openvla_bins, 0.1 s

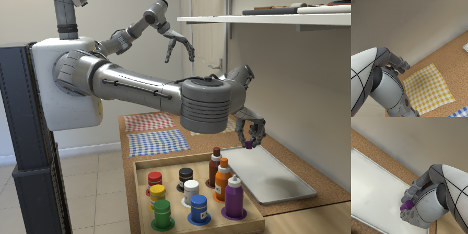R 255 90 1044, 4 95 32, 98 -10 18, 12, tips 16 35 134, 26 61 136, 6 64 135, -11 47 60. L 19 -270 1425, 4 95 31, -97 12 -23, 104, tips 9 10 133, 25 -112 135, 7 -113 135, -11 -113 131. Base. Camera 568, -4 -95 -32

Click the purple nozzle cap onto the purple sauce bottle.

122 127 112 128 130 129 0 128 128 128 128 128 128 128 128 128 128 128 128 128 128 128 128 128 128 255 128 128 128 128 128 128 128 128 128 128 128 128 128 128 128
